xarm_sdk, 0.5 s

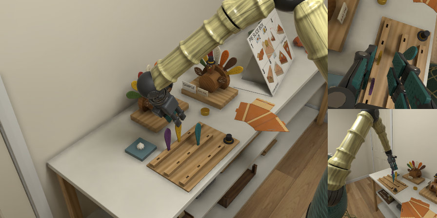R 716 -182 157, -9 -49 -87, -98 19 0, 31. Base. Camera 201 707 966, 43 -68 -60, -86 -51 -4
arm.set_servo_cartesian([715.6, -182.3, 157.0, 180.0, -30.0, -100.8])
arm.set_gripper_position(235)
base.move(0.0, 0.0, 0.0)

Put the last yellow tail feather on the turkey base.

arm.set_servo_cartesian([715.9, -187.1, 147.9, 179.9, -29.8, -100.7])
base.move(0.1, 0.0, 0.0)
